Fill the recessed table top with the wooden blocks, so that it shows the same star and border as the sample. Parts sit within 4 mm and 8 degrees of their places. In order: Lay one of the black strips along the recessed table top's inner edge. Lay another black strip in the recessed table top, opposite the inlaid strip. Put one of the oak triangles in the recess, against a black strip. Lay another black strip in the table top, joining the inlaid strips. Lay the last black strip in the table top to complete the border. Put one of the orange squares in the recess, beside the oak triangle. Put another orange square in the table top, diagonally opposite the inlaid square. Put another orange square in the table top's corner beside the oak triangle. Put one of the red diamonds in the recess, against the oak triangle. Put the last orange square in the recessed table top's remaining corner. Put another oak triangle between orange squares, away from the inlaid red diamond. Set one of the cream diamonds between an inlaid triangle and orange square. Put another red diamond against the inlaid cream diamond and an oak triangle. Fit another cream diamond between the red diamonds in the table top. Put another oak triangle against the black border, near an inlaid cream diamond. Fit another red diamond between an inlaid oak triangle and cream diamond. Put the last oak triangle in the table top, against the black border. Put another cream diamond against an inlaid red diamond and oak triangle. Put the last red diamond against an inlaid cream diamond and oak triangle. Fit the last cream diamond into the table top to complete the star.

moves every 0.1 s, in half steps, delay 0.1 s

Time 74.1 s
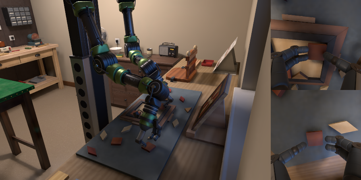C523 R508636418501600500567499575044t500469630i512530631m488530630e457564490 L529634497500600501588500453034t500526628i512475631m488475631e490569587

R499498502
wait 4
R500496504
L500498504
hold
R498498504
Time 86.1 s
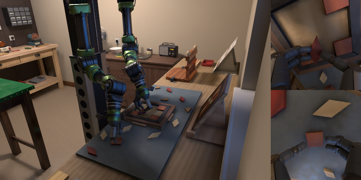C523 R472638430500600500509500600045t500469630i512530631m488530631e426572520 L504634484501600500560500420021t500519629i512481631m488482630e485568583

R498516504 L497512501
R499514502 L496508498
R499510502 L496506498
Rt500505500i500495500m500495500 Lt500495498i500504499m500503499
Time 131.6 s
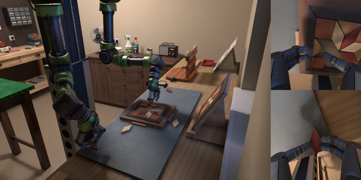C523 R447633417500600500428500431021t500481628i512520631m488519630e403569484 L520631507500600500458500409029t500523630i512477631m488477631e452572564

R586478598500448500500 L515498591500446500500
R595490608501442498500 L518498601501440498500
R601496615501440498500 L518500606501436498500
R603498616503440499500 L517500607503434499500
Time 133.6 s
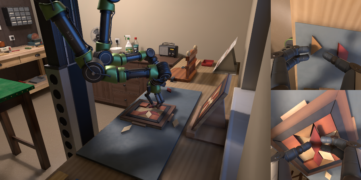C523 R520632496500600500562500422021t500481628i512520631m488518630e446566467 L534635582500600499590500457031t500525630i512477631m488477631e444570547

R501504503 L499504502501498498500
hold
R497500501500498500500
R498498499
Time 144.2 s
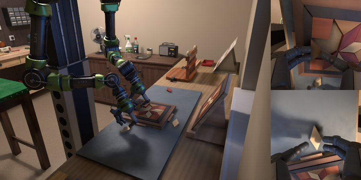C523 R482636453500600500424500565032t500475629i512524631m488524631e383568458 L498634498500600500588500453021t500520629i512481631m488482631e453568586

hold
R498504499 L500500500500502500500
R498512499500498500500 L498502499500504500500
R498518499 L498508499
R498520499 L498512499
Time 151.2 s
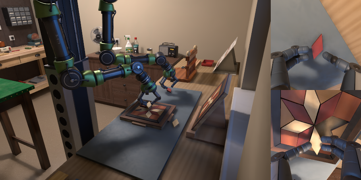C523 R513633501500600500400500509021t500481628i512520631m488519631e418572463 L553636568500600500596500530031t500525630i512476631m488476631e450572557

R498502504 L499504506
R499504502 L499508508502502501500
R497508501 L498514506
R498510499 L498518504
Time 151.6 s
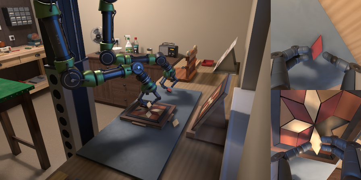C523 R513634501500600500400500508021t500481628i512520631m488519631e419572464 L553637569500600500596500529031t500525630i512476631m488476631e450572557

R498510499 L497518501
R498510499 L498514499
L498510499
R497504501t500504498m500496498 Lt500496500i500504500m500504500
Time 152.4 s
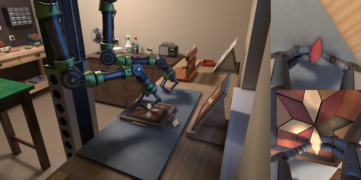C523 R513637501500600500400500508021t500481628i512520631m488519631e419572464 L553641569499600501596500529024t500521630i512480631m488480631e451572557

Lt500497498i500502498m500502498
Rt500498501 Lt500495497i500504498m500504498
Rm500501500 Lt500494496i500505497m500506497
Lt500496498i500504498m500504498
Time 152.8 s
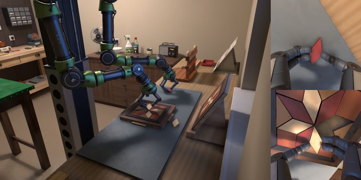C523 R513636502500600500400500508027t500478628i512522631m488522631e419572464 L553641569500600501596500529022t500520629i512480631m488480631e451572557

Lt500495498i500505498m500505498
R498498499 L498498499
R498496499t500499500 L497496501
R498494499 L497492501
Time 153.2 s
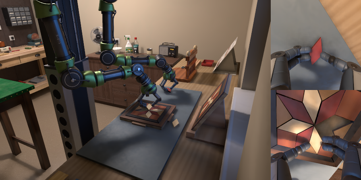C523 R513636502500600500400500508028t500478629i512522631m488523631e419572464 L553641569500600501596500529021t500519628i512481631m488480631e451572557

R498482499 L498480499
R496468498i500500499 L497468497
R490454489500506500500 L488452486500498500500
R482436477500516500500t500495501i500504500m500504500 L478444471500494500500
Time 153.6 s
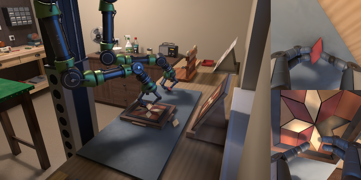C523 R513634501500600500400500508028t500477629i512522631m488523631e419572464 L553638569499600501596500529021t500519629i512481630m488481631e451572557

R465390455500534500500t500487504i500512503m500512503 L459448443500486500500
R450354433500550500500t500480515i500520515m500520515 L439462415500480500500
R437376414500564500500t500481515i500516514m500516514 L425478391500476500500
R427428406499572502500 L417488379500472500500
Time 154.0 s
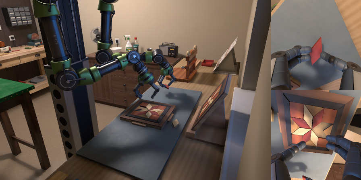C523 R509618495500600500403500524050t500466634i512533636m488533636e415573461 L548631562499600501594500535021t500519629i512481630m488481631e445571559

R425474400499576502500i500505504m500505504 L415496374498472499500
R425492400499578502500 L415498374498470499500
R426498399499578502500i500503501 L415500374500470500500
R426500399497578501500 L413500373500470500500
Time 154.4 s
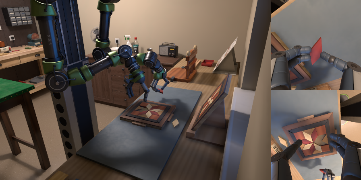C523 R496609477500600501424500565075t500454645i512545647m488545647e405572457 L532629538500600500586500551021t500519629i512481630m488481631e440569568

R426502399497578501500 L411500373499470502500
R425502400497578501500 L413500373499472502500
R425500400499578502500 L416502377499472502500
R427500401499578502500 L421504385499474502500
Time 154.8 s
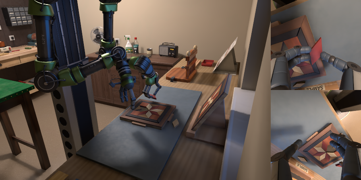C523 R484609461501600501460499592075t500454645i512546647m488546647e396571456 L518629518501600501576499565021t500519629i512481630m488481631e449570574

R430500405499574502500 L433510404498478504500
R434502411497570501500 L446516422498482504500
R445502426497558501500 L462520447498488504500
R454502441497546503500 L476518466
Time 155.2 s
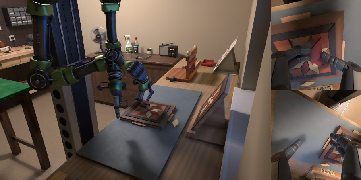C523 R473609445501600501501499600075t500454645i512546647m488546647e388570459 L507631502501600501568499574021t500519629i512481630m488481631e458572568

R469500461497532501500 L486514481499496502500
R479498473497522501500
L494504498
R494500493499506502500
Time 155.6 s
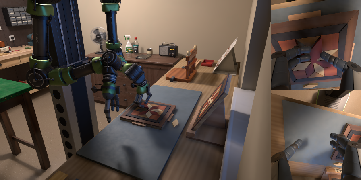C523 R468609439500600501518499598075t500454645i512546647m488546647e386569462 L505633499500600500566499575021t500519629i512481630m488481631e460572565

R496500498
hold
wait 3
R499500502 L501500503
hold
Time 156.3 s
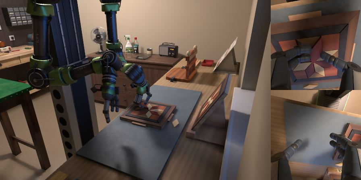C523 R467609438499600500521500598075t500454645i512546647m488546647e387569462 L505633498500600500566500575021t500519629i512481630m488481631e460572564

hold
hold
L499500502500496500500
L498500504500494500500t500494497
L499502502
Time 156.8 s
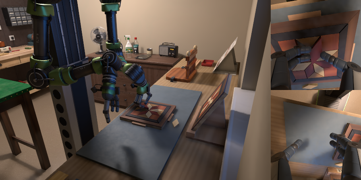C523 R467610438499600500521500598075t500454645i512546647m488546647e387569462 L505634499500600500565500576021t500519629i512481630m488481631e460572564

L499504502
L499508502
L499512502
L499512502
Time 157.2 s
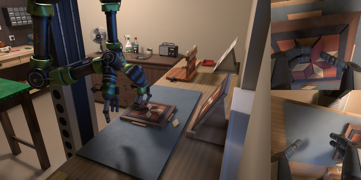C523 R467610438499600500521500598075t500454645i512546647m488546647e387569462 L505635499500600500564500577021t500519629i512481630m488481631e460572564

L497510501
L497506501
L497504501t500495498i500503499m500503499
Lt500498500i500501500m500501500
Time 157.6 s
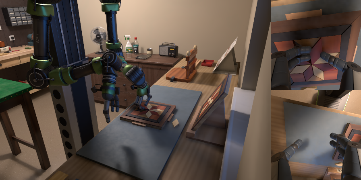C523 R467610438499600500521500598075t500454645i512546647m488546647e387569462 L505636499500600500564500577021t500519629i512481630m488481631e460572564

Lt500501500i500499500m500499500
Lt500503500i500498500m500498500
Li500497500m500497500
Lt500503500
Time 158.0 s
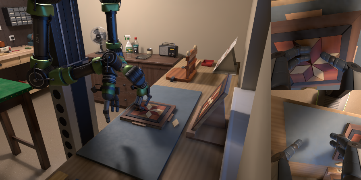C523 R467610438499600500521500598075t500454645i512546647m488546647e387569462 L505637499500600500564500577023t500520629i512480631m488479631e460572564

hold
hold
Lt500502501
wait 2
L500498500
L500494500
L499482502
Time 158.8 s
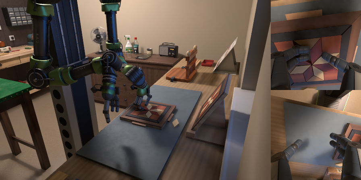C523 R467610438499600500521500598075t500454645i512546647m488546647e387569462 L505636499500600500564500577028t500523629i512478631m488477631e460572564

L500472500498498499500
R499498502 L506470496490490493500
L513474490481478488500t500501500i500498500m500499500
L528480475472456484500
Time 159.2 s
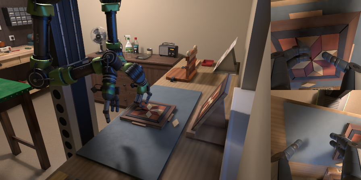C523 R467610438499600500521500598075t500454645i512546647m488546647e387569462 L506632498502600497561501579029t500523629i512478631m488477631e460572565

L543486462467436486500t500501500
L557490448460420487500t500501500
L564492443456410492500
L568490438455406498500
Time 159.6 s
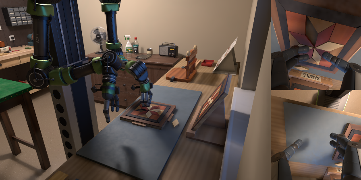C523 R467609438500600500521500598075t500454645i512546647m488546647e387569462 L512630493512598483536512593031t500524629i512476631m488477631e461572563

L570490439456406505500
R499500502 L570490439459408510500
L570492439461408516500
L571492437466410523500
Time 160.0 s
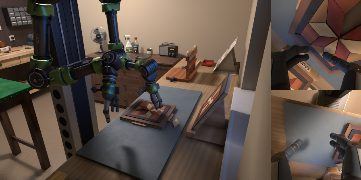C523 R467610438500600500521500598075t500454645i512546647m488546647e387569462 L524629482525592469484536592031t500525629i512476631m488476631e465573555

L571496437474410530500
L567500440484414537500
L564506443494420539500
L554516449507432540500
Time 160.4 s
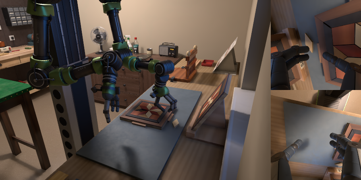C523 R467610438500600500521500598075t500454645i512546647m488546647e387569462 L535629471528591468436542564031t500525629i512476631m488476631e476571543

L544526458519444541500
L532530472527460538500
L520528483529474534500
L510522491528486527500
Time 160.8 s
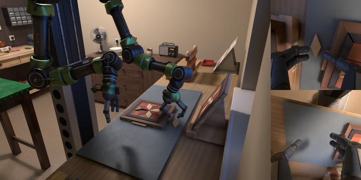C523 R467610438499600500521500598075t500454645i512546647m488546647e387569462 L544634463513598486409517538031t500525629i512476631m488476631e492563527

L504514495525494524500
L500506500517498516500
hold
hold
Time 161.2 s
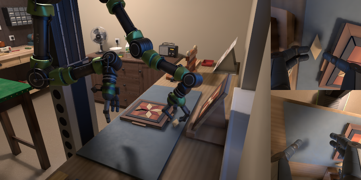C523 R467610438499600500521500598075t500454645i512546647m488546647e387569462 L545636462500600499406501535031t500525629i512476631m488476631e504552516

hold
hold
hold
L498506499500498500500
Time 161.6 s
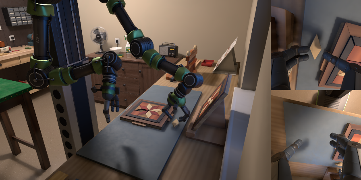C523 R467610438500600500521500598075t500454645i512546647m488546647e387569462 L545636462500600500406500535031t500525629i512476631m488476631e505551515

L499512497501496498500
L499516497
L499518497
L498516499498498499500
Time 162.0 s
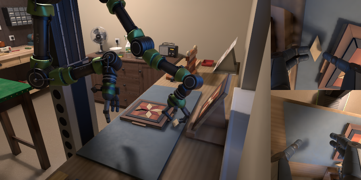C523 R467610438499600500521500598075t500454645i512546647m488546647e387569462 L545639462500600501406500533031t500525629i512476631m488476631e506550514

L498512499
L497508501
L499504502t500496500i500505499m500505499
Lt500495500m500506499
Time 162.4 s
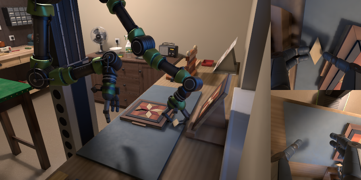C523 R467610438499600500521500598075t500454645i512546647m488546647e387569462 L545641461500600500405501533031t500525629i512476631m488476631e507549512

Lt500495500i500505500
Lt500495500i500505500m500505500
Lt500499500i500501500m500501500
Lt500497498i500502498m500502498
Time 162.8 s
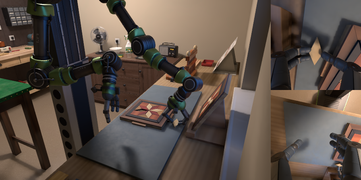C523 R467610438499600500521500598075t500454645i512546647m488546647e387569462 L545641461500600500405501533023t500521630i512480631m488480631e507548512

Lm500503498
Lt500496498i500504498m500504498
L497498501
L497496501t500496499m500504499
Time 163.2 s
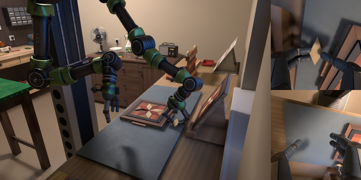C523 R467610438499600500521500598075t500454645i512546647m488546647e387569462 L545641461500600500405500533021t500519628i512481630m488481630e507548512

L497492503
L497482503
L498470504498500499500t500494497i500504498m500505498
L496460505491496492500
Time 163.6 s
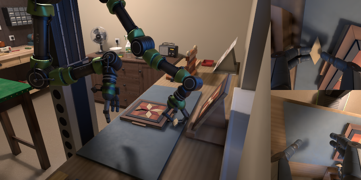C523 R467610438499600500521500598075t500454645i512546647m488546647e387569462 L544639461500600500405500532021t500519629i512481630m488481631e506549513

L492456508478492484500
L486456512473488477500
L483454514467488475500
L470458524474472484500
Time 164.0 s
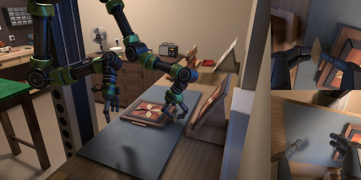C523 R467610438499600500521500598075t500454645i512546647m488546647e387569462 L544633462509599489405512527021t500519629i512481630m488481631e497559523

L453466534481450498500
L438480543496430515500
L429496548508416527500
L426506551514410532500
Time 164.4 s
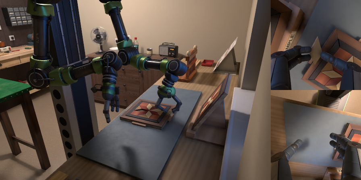C523 R467610438499600500521500598075t500454645i512546647m488546647e387569462 L538628466515597483401516504021t500519629i512481630m488481631e485567536

L423510552515408530500
L421508553514406523500
L418504554510406517500
L417502556506406511500
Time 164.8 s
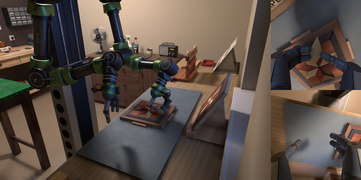C523 R468610438499600500521500598075t500454645i512546647m488546647e387569462 L524629476503600497415501448021t500519629i512481630m488481631e476571545

L417500556502406505500
L421502553501410503500
L426502551499414502500
L438508543498426499500
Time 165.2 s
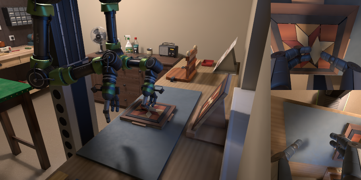C523 R467610438499600500521500598075t500454645i512546647m488546647e387569462 L512629484500600500448501415021t500519629i512481630m488481631e461573560

L449514537498440499500
L463518525498456499500
L475518518500470500500
L484516511
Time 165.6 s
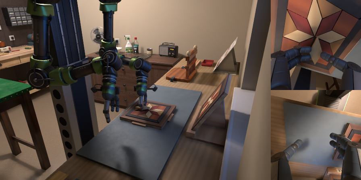C523 R467610438499600500521500598075t500454645i512546647m488546647e387569462 L502632491500600500485500401021t500519629i512481630m488481631e450570573

L491510505500492500500
L495506502
hold
hold
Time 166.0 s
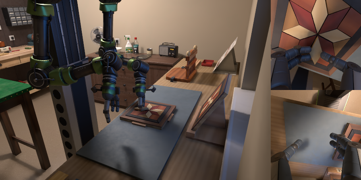C523 R467610438499600500521500598075t500454645i512546647m488546647e387569462 L501634491500600500491500400021t500519629i512481630m488481631e449570576

hold
L499500502
L499500502501498498500
L499502502
L500504500
L500508500
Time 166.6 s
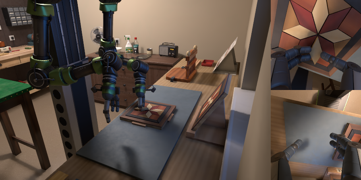C523 R467610438499600500521500598075t500454645i512546647m488546647e387569462 L501634492501600500491500400021t500519629i512481630m488481631e449570576

L500510500
L499512502
L499510502
L499508502
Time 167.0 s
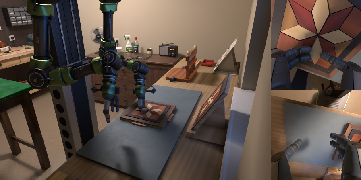C523 R467610438499600500521500598075t500454645i512546647m488546647e387569462 L501636492501600500492500400021t500519629i512481630m488481631e449570576

L500506500t500495497i500503499m500504498
Lt500498499i500501500m500501500
Lt500501500i500499500m500499500
Lt500503501i500498500m500498500
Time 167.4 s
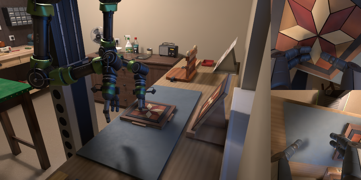C523 R467610438500600500521500598075t500454645i512546647m488546647e387569462 L501637492501600500492500400021t500519628i512481630m488481631e449570576

Li500497500m500497500
Li500498500
Lt500503501
L497500501t500503501
Lt500504501
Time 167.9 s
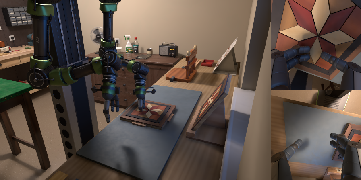C523 R467610438499600500521500598075t500454645i512546647m488546647e387569462 L501637492501600500492500400026t500521629i512478630m488478631e449570576

hold
Lt500503501
L500498500
L500494500
L500484500
L501470503
L508454512t500499500
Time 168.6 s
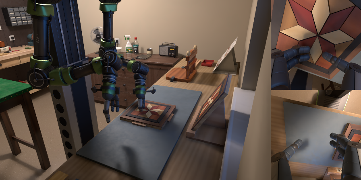C523 R467610438499600500521500598075t500454645i512546647m488546647e387569462 L501636492501600500492500400029t500524629i512478630m488478631e449570576

L519436528500496500500t500503500i500495500m500495500
L536390557499494502500t500512504i500487504m500487504
L552354586500490500500t500520515i500479516m500479515
L563376612500488500500t500519515i500484514m500484514
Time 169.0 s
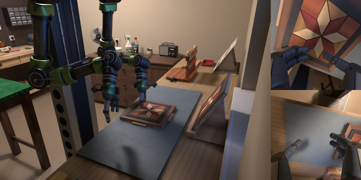C523 R467610438499600500521500598075t500454645i512546647m488546647e387569462 L504625496500600500493500400036t500527630i512474631m488474632e446569576

L565428628500486500500
L566474635502484501500t500505504i500495504m500495504
L563492638503484499500i500496502
L559498641503484499500i500497501m500498501
